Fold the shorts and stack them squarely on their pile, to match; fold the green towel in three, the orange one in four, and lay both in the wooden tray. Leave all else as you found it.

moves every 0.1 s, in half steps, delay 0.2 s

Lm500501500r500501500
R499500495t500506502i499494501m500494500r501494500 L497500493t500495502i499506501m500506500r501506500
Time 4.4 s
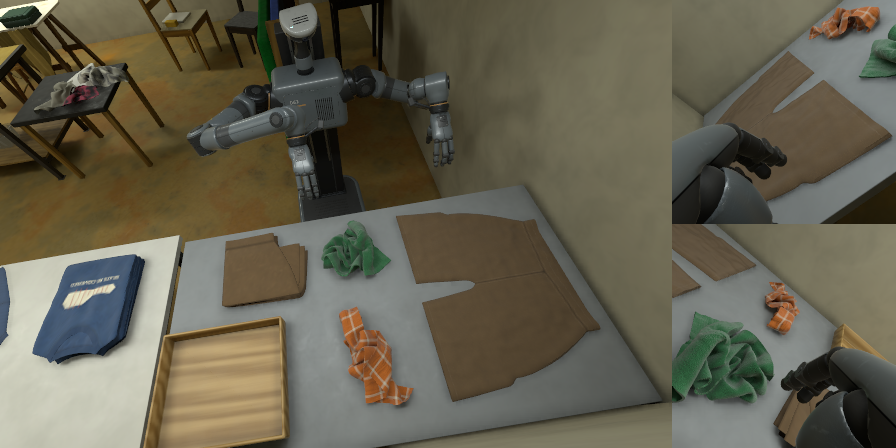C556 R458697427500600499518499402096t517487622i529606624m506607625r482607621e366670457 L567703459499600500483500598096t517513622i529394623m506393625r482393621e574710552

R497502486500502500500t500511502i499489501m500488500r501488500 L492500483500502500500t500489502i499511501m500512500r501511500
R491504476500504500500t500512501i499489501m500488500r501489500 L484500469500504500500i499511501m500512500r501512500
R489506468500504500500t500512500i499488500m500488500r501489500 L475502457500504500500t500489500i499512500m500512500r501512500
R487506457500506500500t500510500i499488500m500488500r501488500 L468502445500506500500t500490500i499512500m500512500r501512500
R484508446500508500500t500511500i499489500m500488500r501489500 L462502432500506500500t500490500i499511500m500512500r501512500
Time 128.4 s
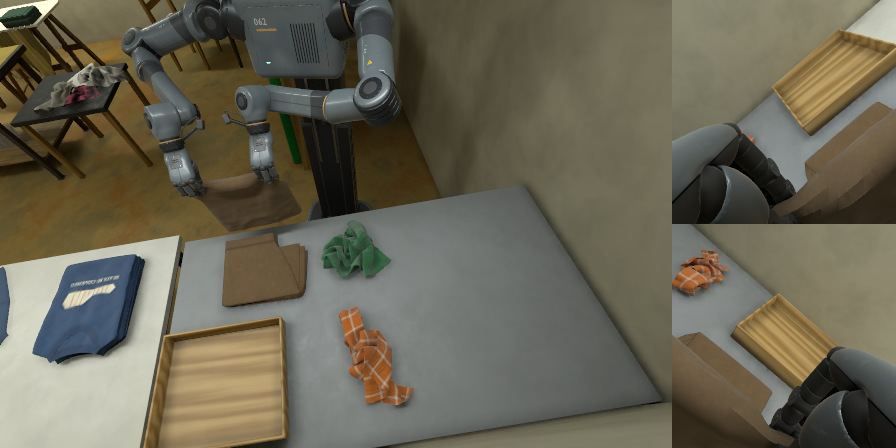C556 R379669398499600505522505402002t515531623i524549625m506550625r487549621e332610499 L429670410500600506489494599002t517465623i524446626m506447626r487453621e513609404

R500540500e500542500 L502540501e500542500
R501536503e500538500 L502536501e500540500
R499522502e497528501 L500522500e501532498
R500508500
hold
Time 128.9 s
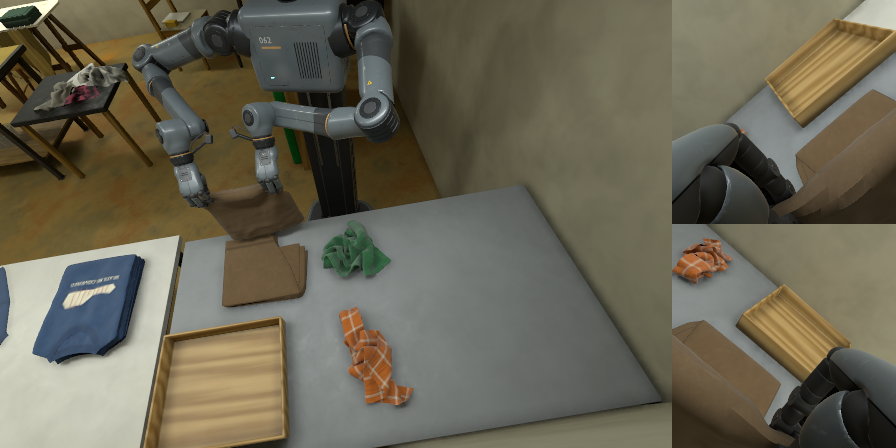C556 R379682398499600505521505402002t515531623i524549625m506550625r487549621e332622499 L429683410500600506489494599002t517465623i524446626m506447626r487453621e513621404

hold
hold
hold
hold
hold
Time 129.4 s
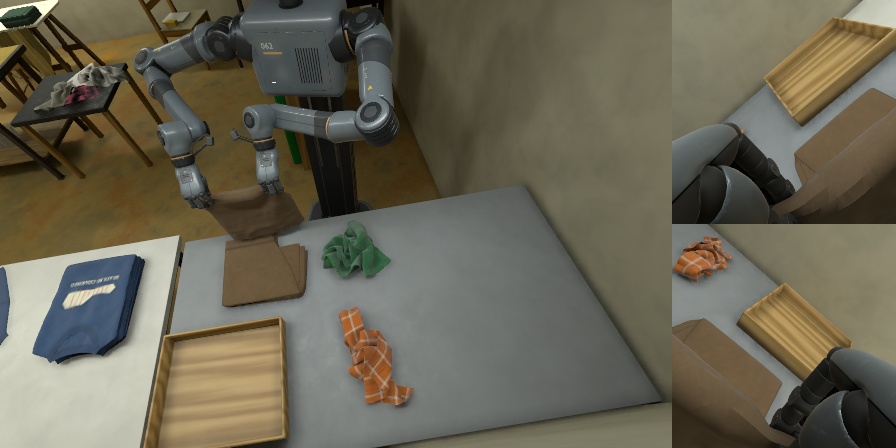C556 R379683398499600505521505402002t515531623i524549625m506550625r487549621e332624499 L429684410500600506489494599002t517465623i524446626m506447626r487453621e513623404

R501502498 L501504498
R502506492502500501500 L503506495
R503512488 L505510489
R503516483502500501500 L504516482502500501500
R505520480502500501500 L505520477
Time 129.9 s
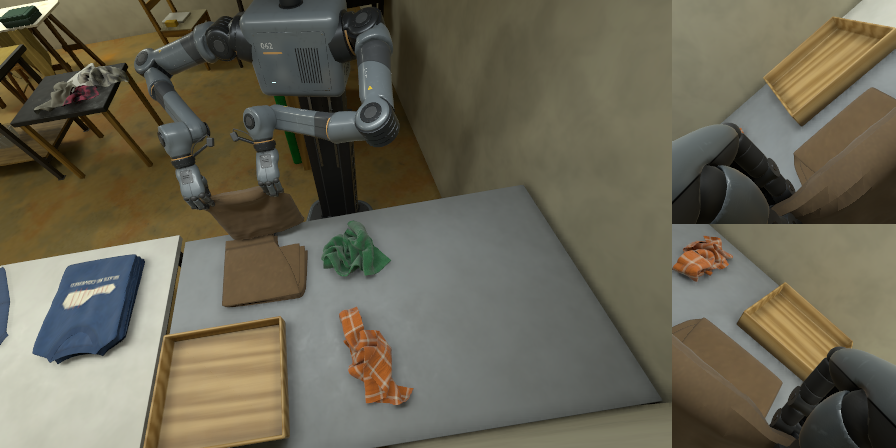C556 R379683398499600505521505402002t515531623i524549625m506550625r487549621e332625498 L429684410500600506489494599002t517465623i524446626m506447626r487453621e513623404

R506522475502500501500 L507522474502500501500
R506524475504500500500 L507524474503500502500
R505522473 L507524474
R505522473502500501500 L507522474503500499500
R506524475502500501500 L507522474503500499500
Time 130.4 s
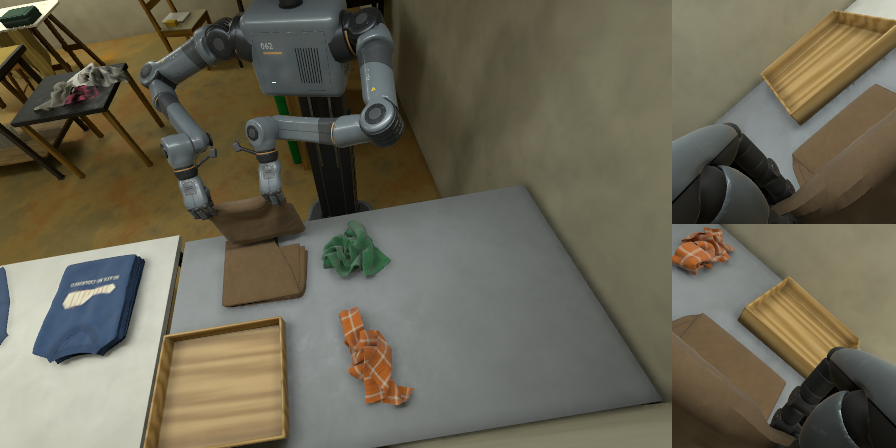C556 R380689392498600508521508403002t515531623i524549625m506550625r487549621e334632492 L430690403499600508489492599002t517465623i524446626m506447626r487453621e516625404

R506524475502500501500 L506524475502502501500e509498501
R504522474502500501500 L507524474503500502500e509498501
R504524474503500502500 L505522473
R505524473504500500500 L505522473503500502500
R505522473 L507522474
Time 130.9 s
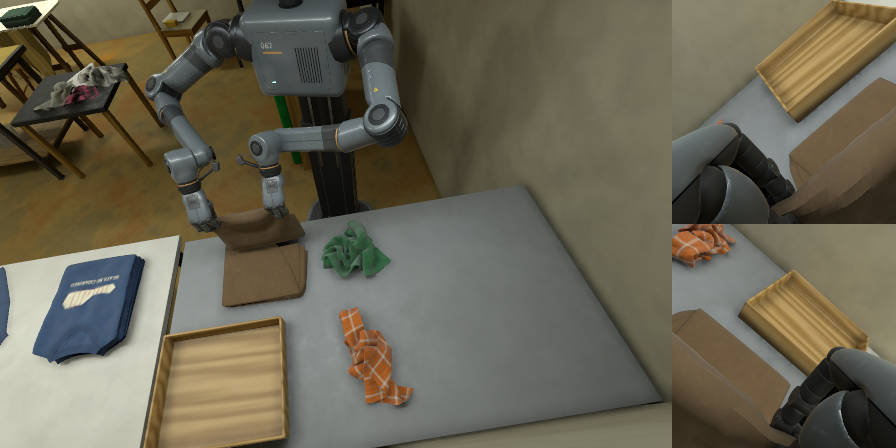C556 R382696384498599510521511403002t515531623i524549625m506550625r487549621e338638484 L431697396499599510489490599002t517465623i524446626m506447626r487453621e518625405

R507522474502500501500 L507522474503502499500
R506524475503500502500 L507522474504500500500
R504522474 L505522473
R505524473502502501500 L505522473502500501500
R505522473503500502500 L506524475504502500500m500514493
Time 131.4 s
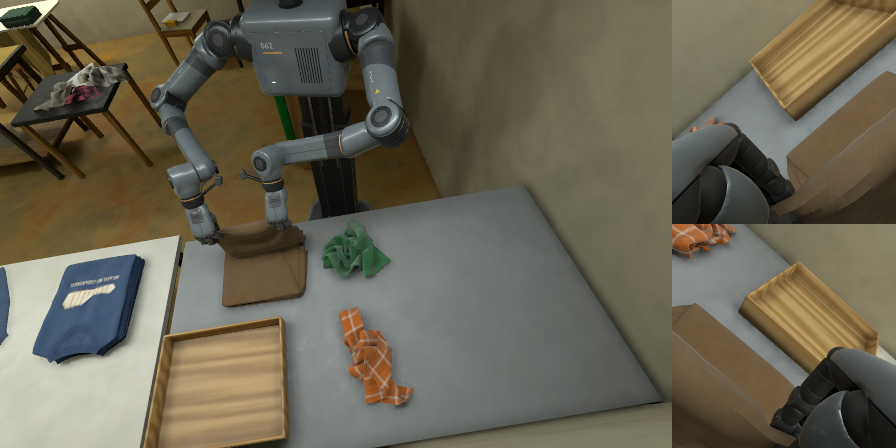C556 R383702378497599513521514403002t515531623i524549625m506550625r487549621e342643476 L433703389499599513490487599002t517465623i524446626m506447626r487453621e520627405

R504522474 L507524474
R505522473502500501500 L505522473502500501500e496500500
R505522473503500499500 L507522474503500502500
R504524474504500500500 L507522474504500500500
R504524474 L507524474
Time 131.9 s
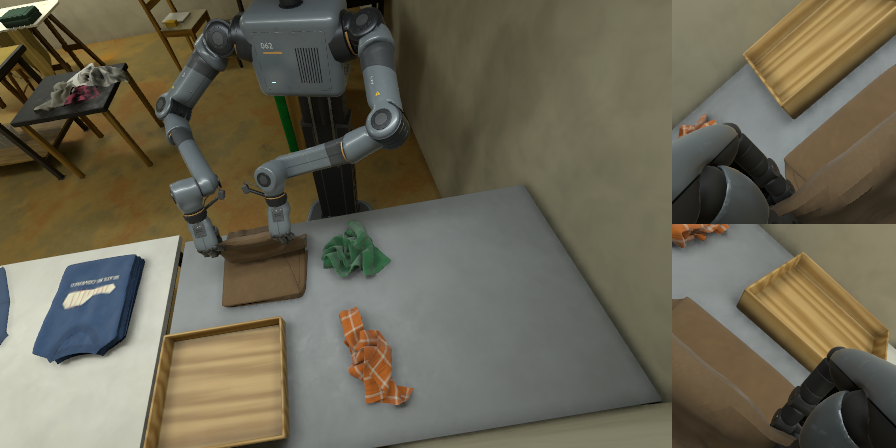C556 R384709369496599517521517404002t515531623i524549625m506550625r487549621e348646468 L434710381498599516490483598002t517465623i524446626m506447626r487453621e519628406

R505522473503500502500 L505522473503500499500
R505522473 L507522474504500500500
R504522474502500501500 L507522474503500502500
R506524475503502502500 L507524474503500502500
R505522473503500502500 L507524474504500500500
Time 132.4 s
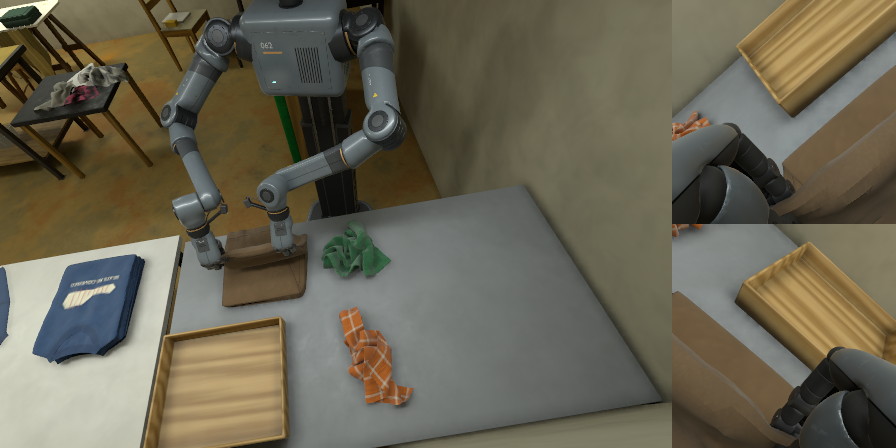C556 R386716362496598520521521404002t515531623i524549625m506550625r487549621e354648460 L435716374498598520490480597002t517465624i524446626m506447626r487453621e518630406

R504524474503500502500 L505524473504500500500
R504522474 L504522474
R502520478502500501500 L505520477502500501500
R502516482503500499500 L506516483502500501500
R504512486502500501500 L504510486502500501500
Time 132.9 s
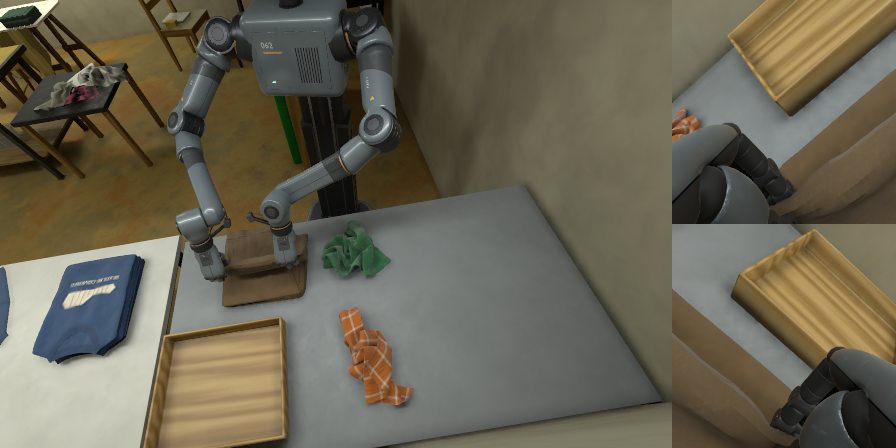C556 R387722355495597524520524405002t515531623i524549625m506550625r487549621e362649451 L436723366498597524489476597002t517465624i524446626m506447626r487453621e515633407

R502508492 L504508490e494496499
R499502495
R499500497500500500500 L501500498500500500500
hold
hold
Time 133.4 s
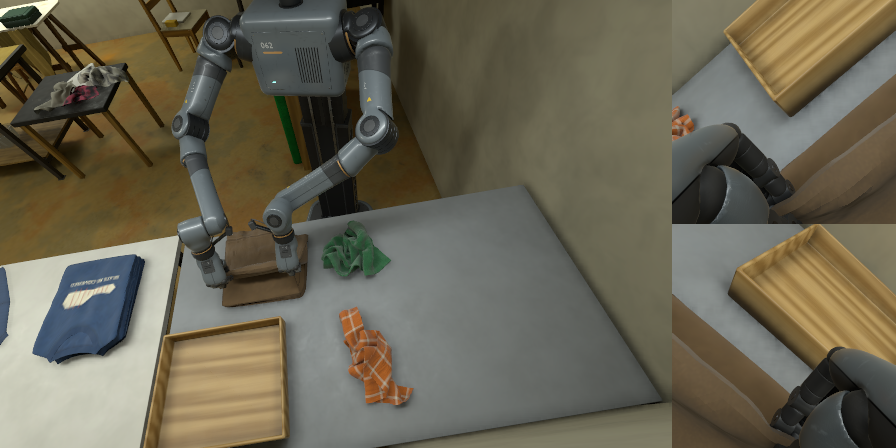C556 R388725352494597525520526405002t515531623i524549625m506550625r487549621e367649447 L437726363497597525490475596002t517465624i524446626m506447626r487453621e513634408

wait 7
R501500498 L501500498
R500502496 L501502494
R501504491502500501500 L504504490503500499500
R502504489 L503506488504500500500
R502506485503500499500 L502508485
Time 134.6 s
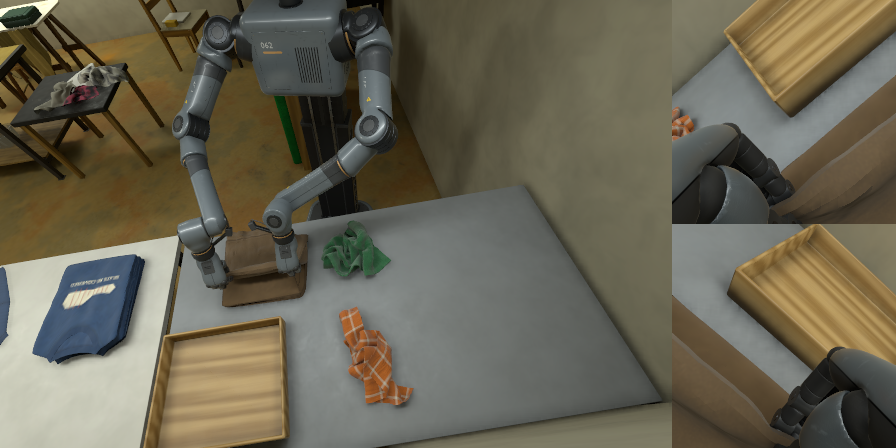C556 R388726351494597525520526406002t515531623i524549625m506550625r487549621e368649446 L437727363497597525490475596002t517465624i524446626m506447626r487453621e513634408

R502510482504500500500 L503510483504502500500
R502510482 L504510482
R502510482502498501500 L504510482502500501500
R502510482503498502500 L503510483504500500500
R507516488504498500500e546482467 L504510482
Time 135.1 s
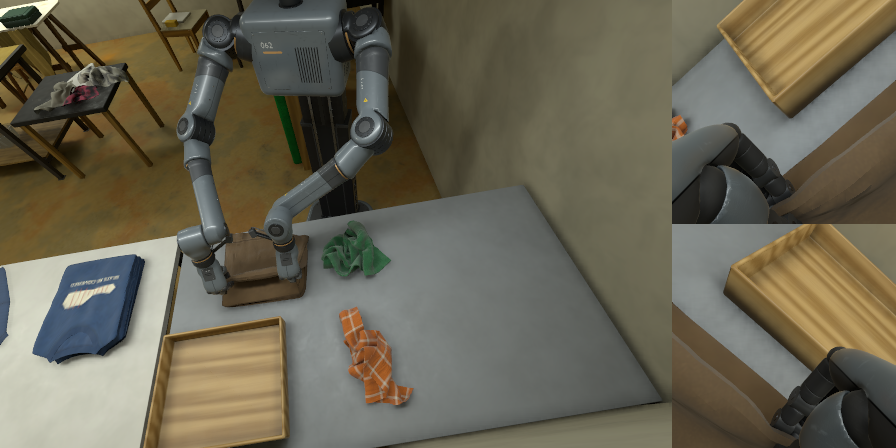C556 R388728348494596528520529406002t515531623i524549625m506550625r487549621e375647441 L438729359497596529490471595002t517465624i524446626m506447626r487453621e510635408

R517530499508498498500e561468458 L504512482504500500500
R503514488504500500500e576454453 L503512483
R489488477497502505500e552466469 L502510485503500502500
Re517488492 L502510489
R496498502500502500500 L500506496
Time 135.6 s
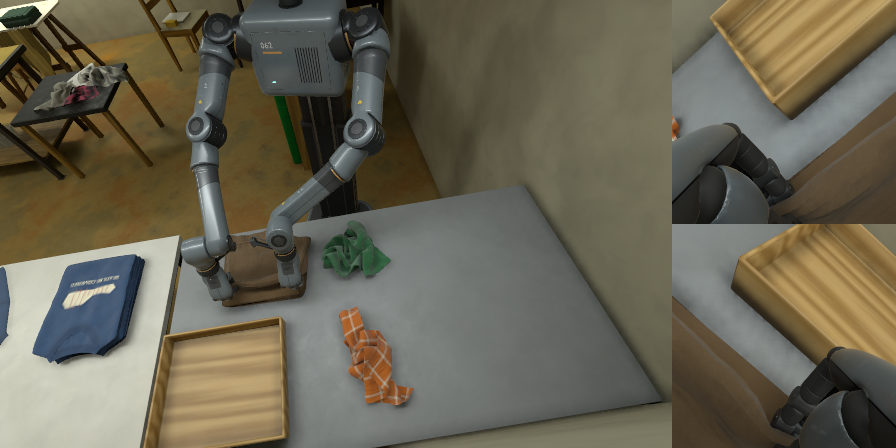C556 R390734345494594533522534408002t515531623i524549625m506550625r487549621e391640430 L438732354497595532490468594002t517465624i524446626m506447626r487453621e505637409

hold
hold
L503500499
hold
hold
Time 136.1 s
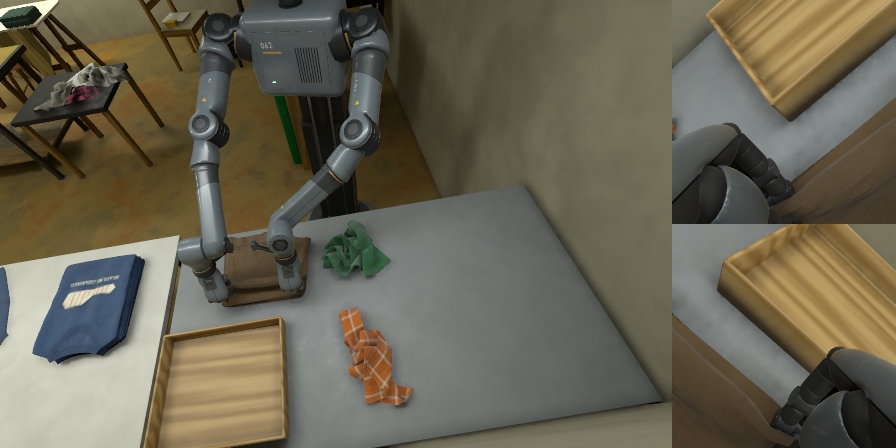C556 R389732343494595532520533408002t515531623i524549625m506550625r487549621e393639429 L438734352496594533490467594002t517465624i524446626m506447626r487453621e503638410

hold
hold
hold
Ri498478489 Lt505464483i498524489
R500500500498500499500t505528489i499488494m500495496r500505501e474500505 Lt503474489i499515493m500506496r499494501
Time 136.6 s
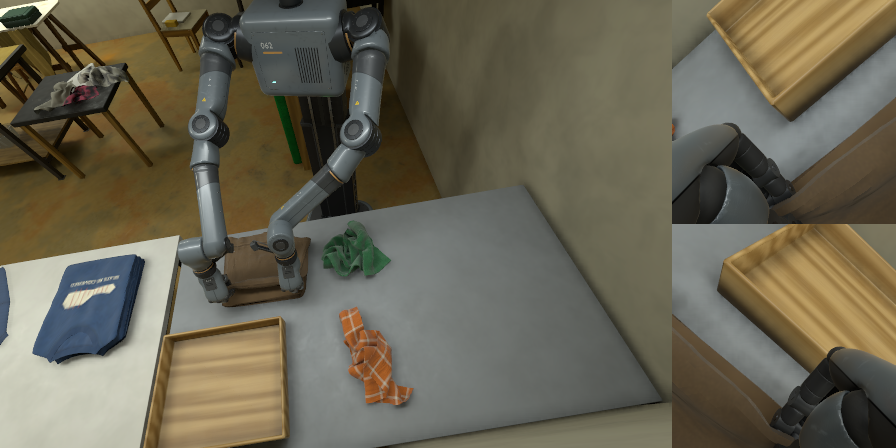C556 R389732343493595532520533408002t515531623i524549625m506550625r487549621e392639429 L438734352496594533490467594002t517465624i524446626m506447626r487453621e503638410

Rt502506497i501508500m500512500r499513501e467500508 L501498498t501497497i501492500m500489499r499486501
Rt502489500i502524501m500522500r498522500 L501498498498500499500t500515500i502481500m500480500r498475502
R497498501497500501500t501483501i502523500m500526500r498524500 L501496498t499521500i502482499m500483499r498475500
Rt500482501i502521499m500517499r499515499 L501498498498500499500t499521501i502482498m500485499r499485499
Rt500492500i501509499m500507499r499507499 L500498500t500509500i501492499m500492499
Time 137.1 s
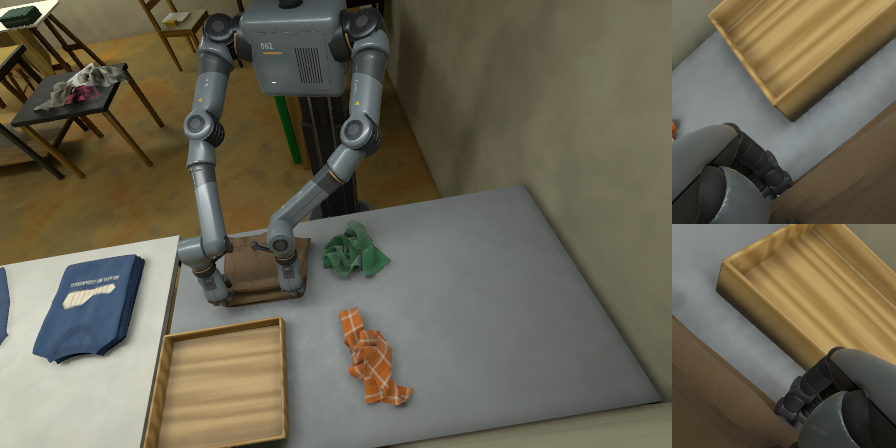C556 R389732342494595531520531407022t517527623i525565626m506566625r486566622e388639430 L439734352497595532490467594022t517471623i525433626m506433625r486433623e503638410

R503500499498500499500t500499500i500502500 L497498501t500501500i500498500m500496500
Ri500499500
R500498500498500499500 L500498500497500501500
L501498498
L501498498498500499500
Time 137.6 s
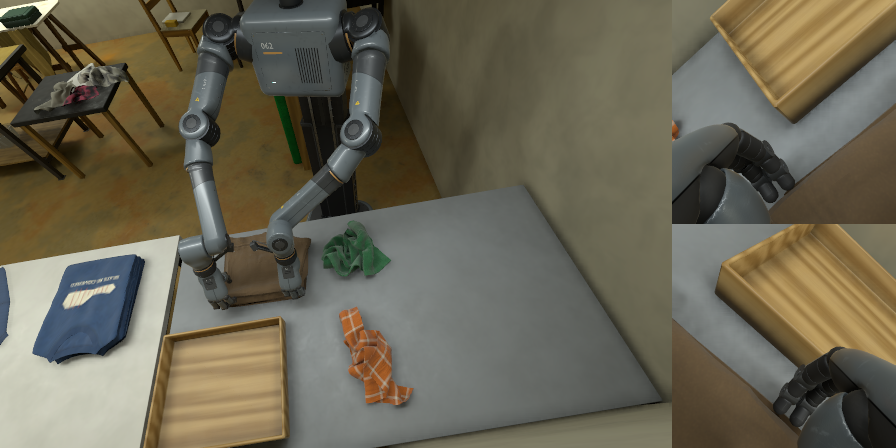C556 R389732342494595529520530407045t517516624i526577625m506578624r485577621e385639431 L439733351497595532490468594045t517484623i526423625m506423624r485423621e503638410

R500498500497500501500
R500498500 L500498500
R500498500498500499500 L500498500497500501500
hold
L500500500
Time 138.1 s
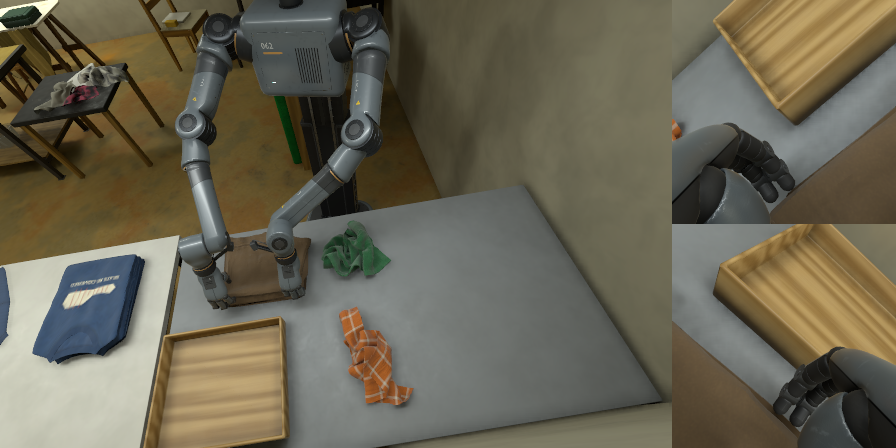C556 R389731342494596528520528406044t517516624i526577625m506578624r485577621e382638432 L439733351497595530490469595044t517484623i526423625m506423624r485423621e503637410

hold
L500498500
hold
R500498500 L500498500
R498488499496500500500 L500488500498500499500
R498476499493500500500 L500474500494500499500
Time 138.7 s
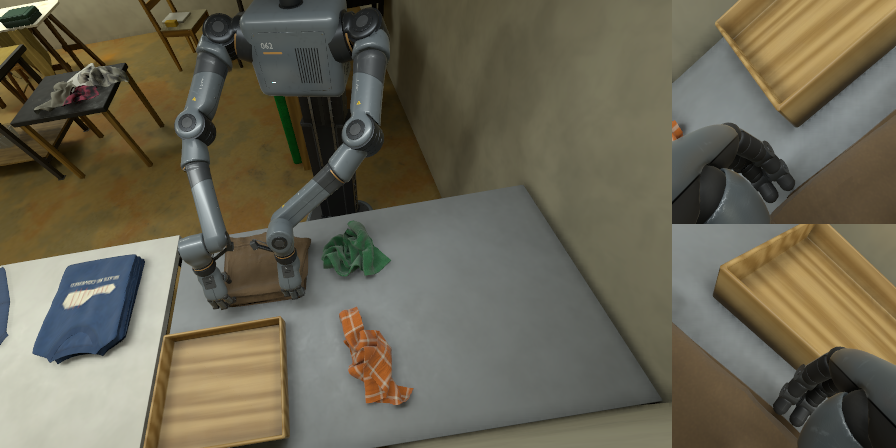C556 R389731342494596527520528406044t517516624i526577625m506578624r485577621e381638432 L439732351497596529490470595044t517484623i526423625m506423624r485423621e504637409

R496462502489500498500 L502462501491500499500
R498454503489500495500 L503454502489500498500e530470485
R498450503489500495500 L508450502489502498500e534466486
R502452504489500498500 L510450506489502498500e537470490
R503456507492498498500 L518454509491502499500e542472493
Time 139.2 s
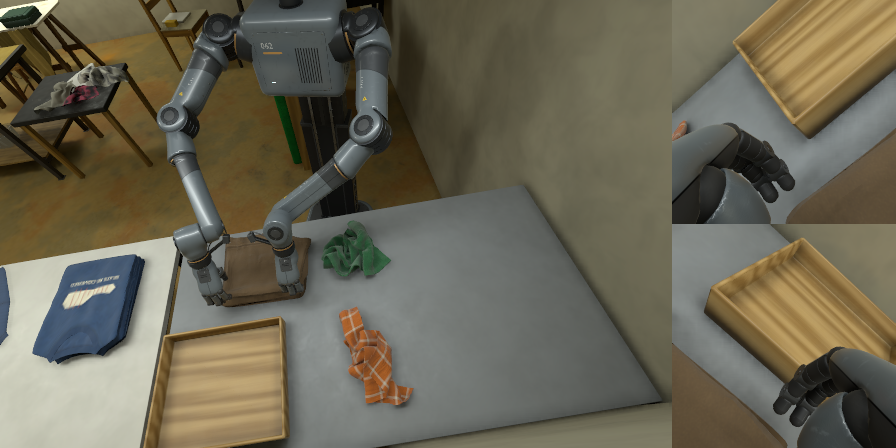C556 R389722342496598519521520404044t517516624i526577625m506578624r485577621e369635436 L439724351498597522490478597044t517484623i526423625m506423624r485423621e509633407

R503460511493498496500 L523454512493504500500
R504460516494498499500 L531456514493504500500
R506462520496498500500 L537460520494504499500
R507464523494498499500 L544462524494504499500
R509468527495498497500 L552464527496504500500
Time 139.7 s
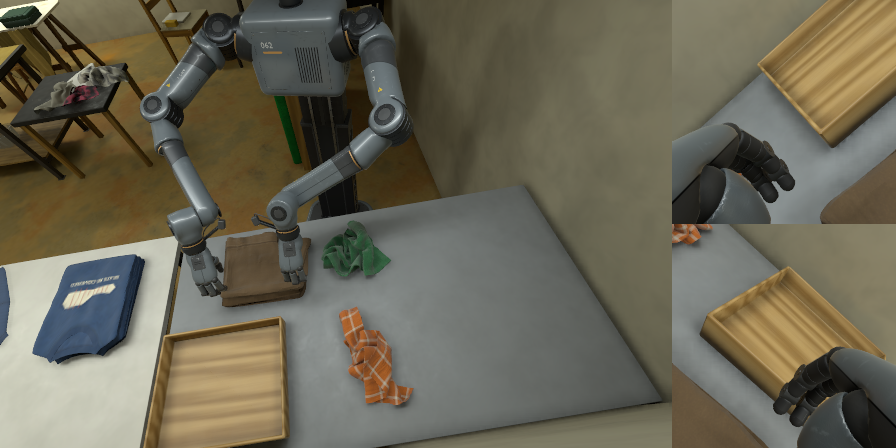C556 R390710344497599511522512403044t517516624i526577625m506578624r485577621e357629441 L446711354499599514493486599044t517484623i526423625m506423624r485423621e521625405

R511470532495498497500 L558466531496504500500
R511472535 L565470535493504500500e570470519
R514476539496498500500 L572474539494504499500e575468527
R515480544494498499500 L577476542494504499500e577470535
R517482548495498497500 L584480547494504499500e580474546
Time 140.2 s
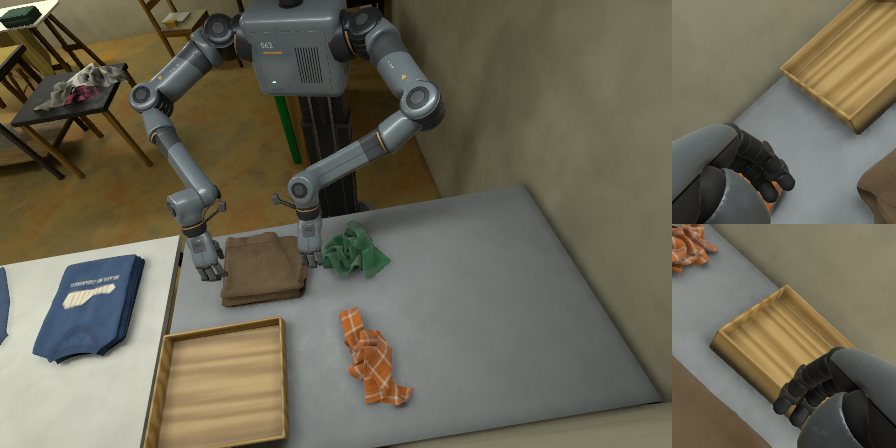C556 R392702351498600507524507403044t517516624i526577625m506578624r485577621e348625449 L459703361499600508496492600044t517484623i526423625m506423624r485423621e540618409

R516486550495498497500 L587486549494502499500e580470553
R516492547 L582492546496502500500
R513496541497500498500 L569496540496502500500
R511496528 L552498530497502498500
R508500521498498499500 L539500521498502499500
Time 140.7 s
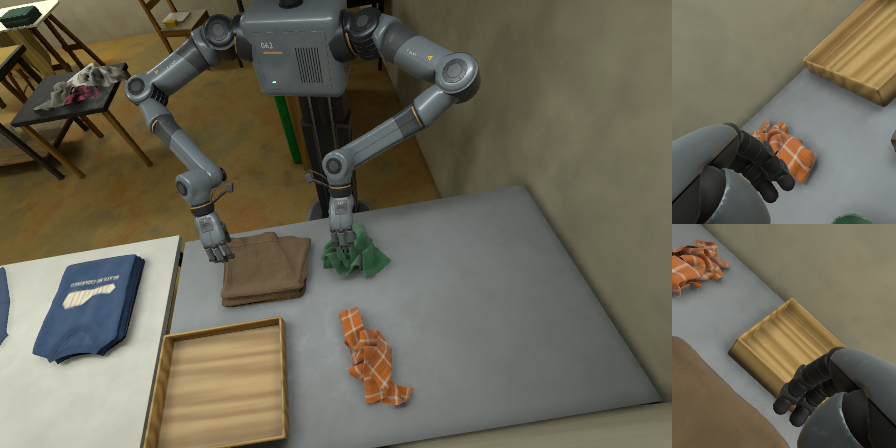C556 R396698364500600502526502403044t517516624i526577625m506578624r485577621e341624459 L482698373500600502499498600044t517484623i526423625m506423624r485423621e561610422

L520500510
R501502503500500500500
L500500500
hold
L503500499t500497500i500503500m500503500r500503500
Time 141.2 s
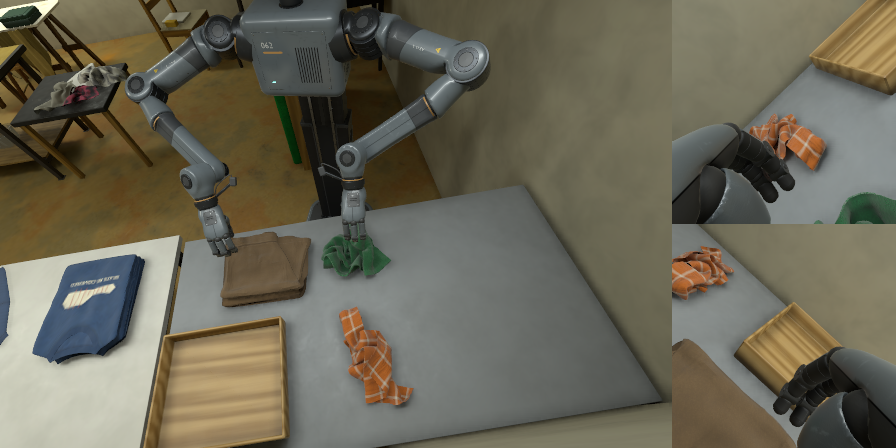C556 R398698369500600500526500403044t517516624i526577625m506578624r485577621e339625462 L490697378500600500500500600044t517484623i526423625m506423624r485423621e568608429

L512502503500504500500t500496500i500502500m500501500
L526506504500510500500t501489499i500506499m500503500
L539512505500514500500t500498500i500502500m500501500
L550516507500518500500t500493499i500505499m500503499
L559520508500524500500t500504500i500498500m500501500
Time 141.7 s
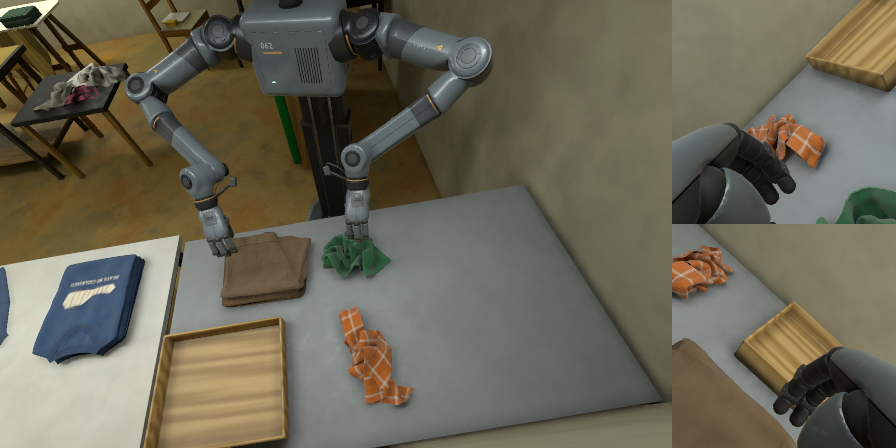C556 R398698369500600500526500403044t517516624i526577625m506578624r485577621e339625463 L493698378500600500504500600037t517479623i526426625m506424624r485426621e570606431

L565526509499528502500
L563530508497530501500t500505501
L557534507497530501500
L549536504500530500500
L543538503500530500500
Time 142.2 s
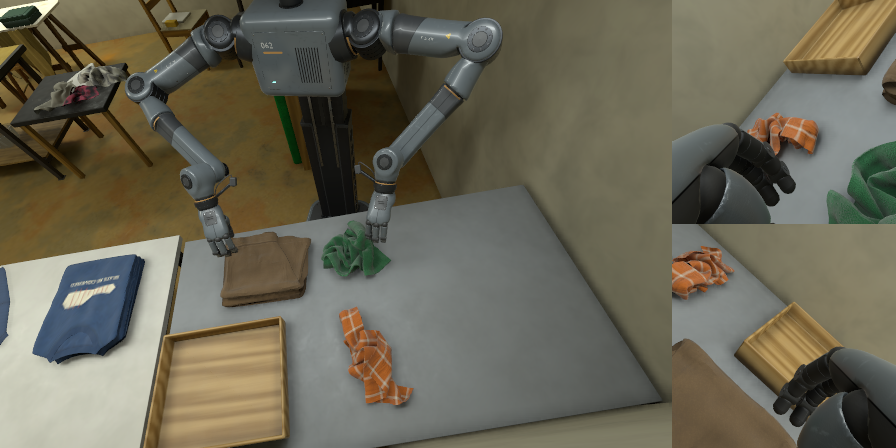C556 R398698369500600500526500403044t517516624i526577625m506578624r485577621e340625462 L508704380500600499526501596037t517479623i526426624m506426624r485426621e577602443

L538540500499530502500
L531542500499528502500
L523546500500530500500
L517546499500530500500
L514548497500528500500
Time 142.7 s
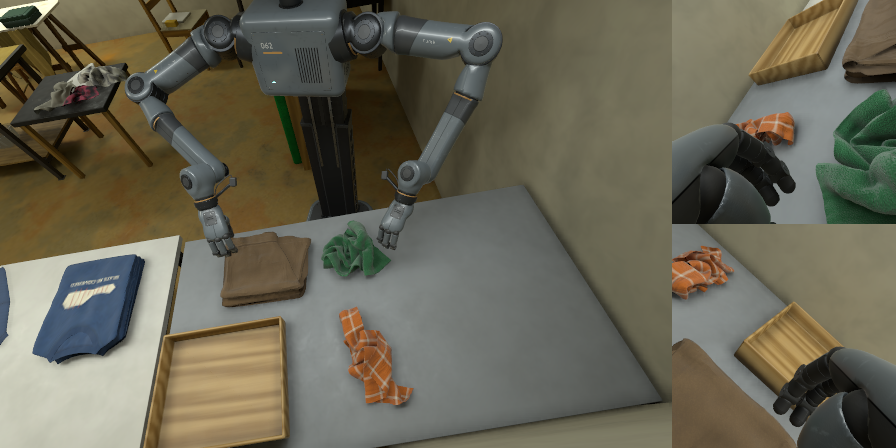C556 R398698369500600500526500403044t517516624i526577625m506578624r485577621e340625462 L520715380499600498552503585038t517480624i526426624m506426624r485426621e579606448

L508550495500526500500
L499552495500520500500
L493556493500516500500
L489552491500514500500e480564502
L490546494500512500500e479556499
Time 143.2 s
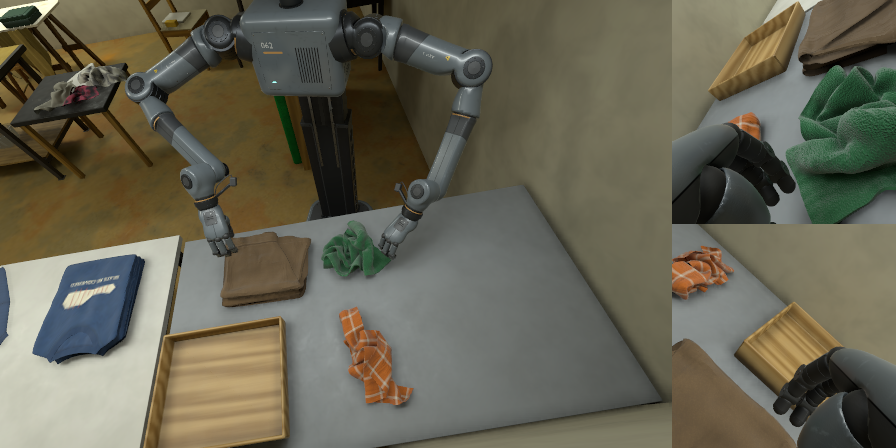C556 R398698369500600500526500403044t517516624i526577625m506578624r485577621e339625462 L522730380498600498573503568038t517480624i526426624m506426624r485426621e578624451

L491536495500508500500e483536497
L491524495500506500500e487524494
L495512497e493512496
Le498502499
hold
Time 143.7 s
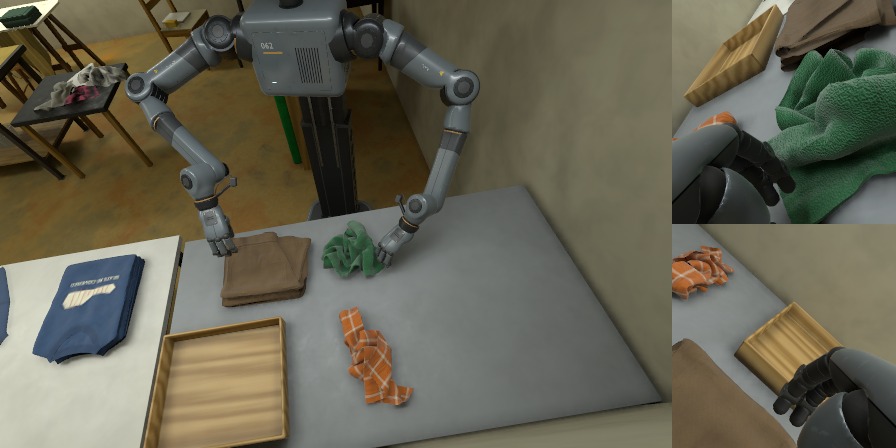C556 R398698369500600500526500403044t517516624i526577625m506578624r485577621e339625462 L520740378498600499579503562038t517480624i526426624m506426624r485426621e573636451

hold
L497502501
L494502499
L493504496
L493508496
L490510496
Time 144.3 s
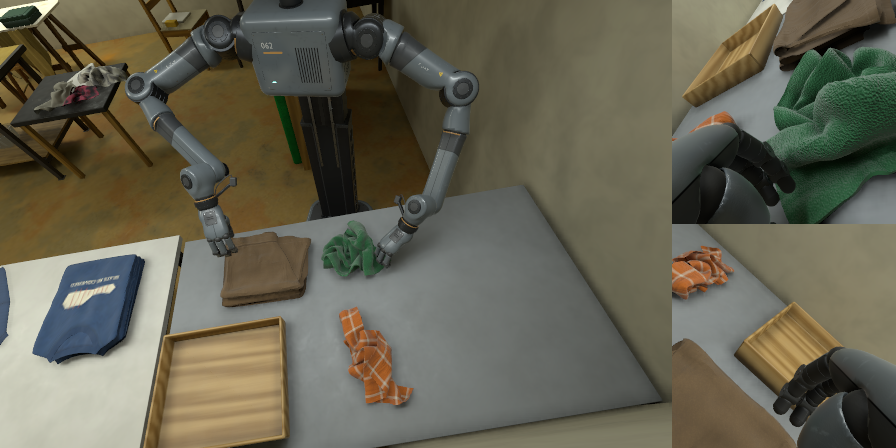C556 R398698369500600500526500403044t517516624i526577625m506578624r485577621e339625462 L519741378498600499579503562038t517480624i526426624m506426624r485426621e573637450

L490510496
L495512497
L497512498
L498508499
L498504499
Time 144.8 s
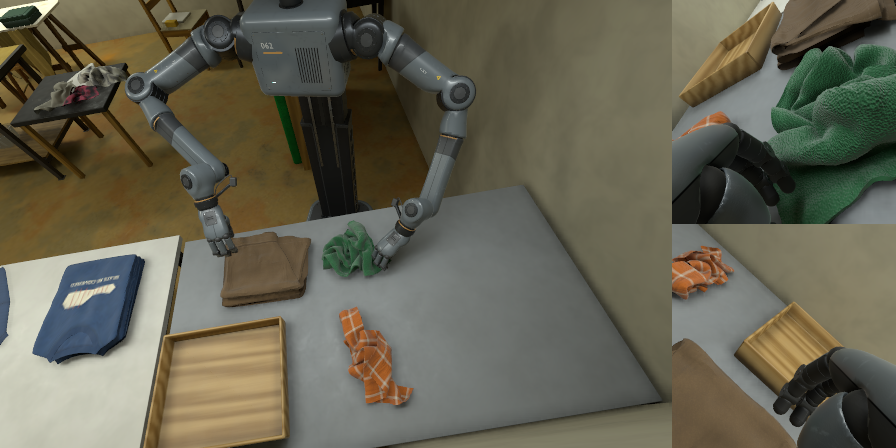C556 R398698369500600500526500403044t517516624i526577625m506578624r485577621e339625462 L517744377498600499579503561038t517480624i526426624m506426624r485426621e571640449

hold
L500502500
hold
L500500500
hold
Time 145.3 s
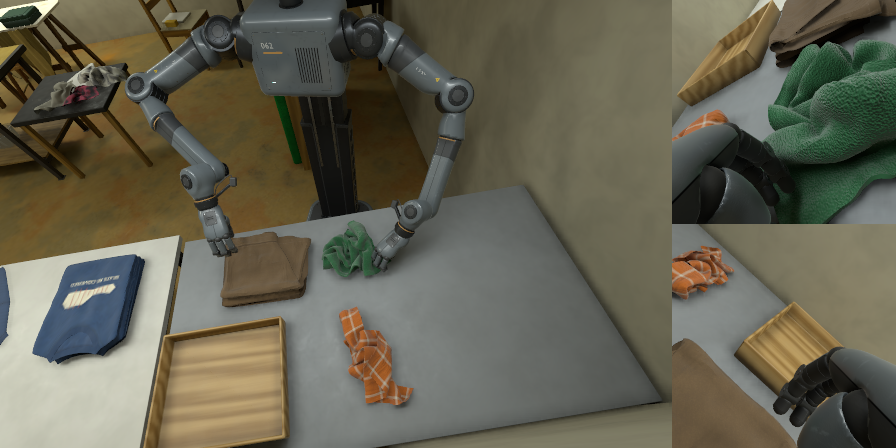C556 R398698369500600500526500403044t517516624i526577625m506578624r485577621e339625462 L517745376498600499579503562038t517480624i526426624m506426624r485426621e570641449

L500502500
L500504500
L500504500
L500504500
L500506500
L500506500
